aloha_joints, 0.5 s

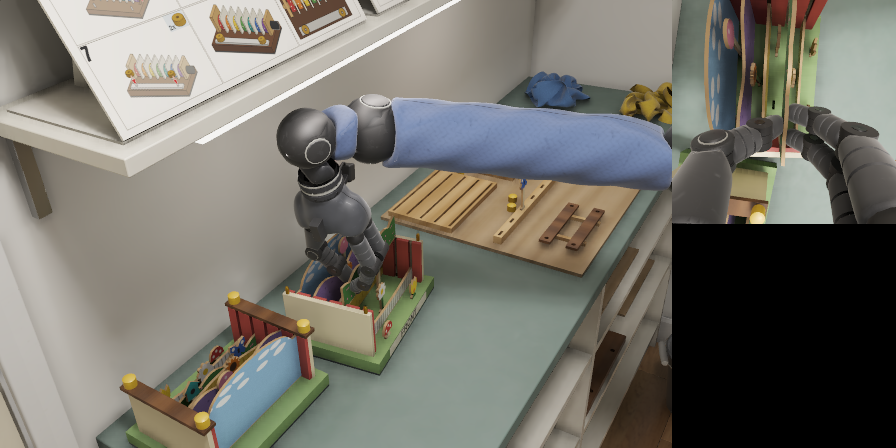R joints 41 15 14 57 -35 -111 -129, 896 -559 960, -20 -17 -96, -79 61 6, 0, tips 0 -10 176, 15 11 178, -15 11 179. Torso joints 943. Base. Camera 1041 322 1595, -12 -84 -52, -98 19 -7
[0.722, 0.260, 0.247, 0.998, -0.614, -1.945, -2.260, 0.00, 0.000, -0.010, 0.176, 0.015, 0.011, 0.178, -0.015, 0.011, 0.179, 0.943, 0.000, 0.000, 0.000]

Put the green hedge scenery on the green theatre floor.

[0.705, 0.252, 0.299, 1.012, -0.629, -1.916, -2.285, 0.00, 0.000, 0.001, 0.172, 0.015, 0.003, 0.174, -0.015, 0.000, 0.175, 0.943, 0.000, 0.000, 0.000]
